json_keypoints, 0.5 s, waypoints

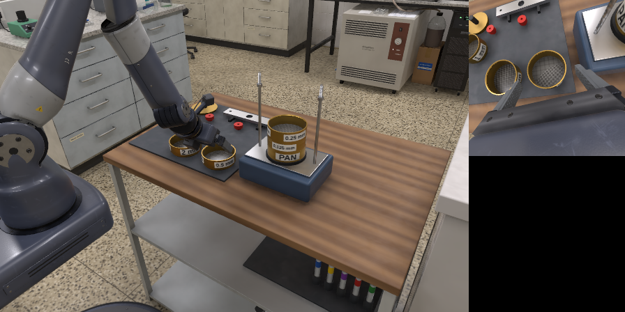R 506 -93 96, 65 9 -76, 13 -99 0, 110. Base. Camera -146 -687 628, 66 52 -55, 59 -80 -4
{"arm": {"points": [428.1, -103.7, 186.5, 497.5, -29.0, 95.8, 514.1, -157.9, 95.4]}, "base": [0.0, 0.0, 0.000]}

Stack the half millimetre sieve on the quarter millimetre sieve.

{"arm": {"points": [470.4, -95.5, 121.7, 539.3, -20.2, 31.0, 556.7, -149.1, 30.5]}, "base": [0.0, 0.1, 0.000]}
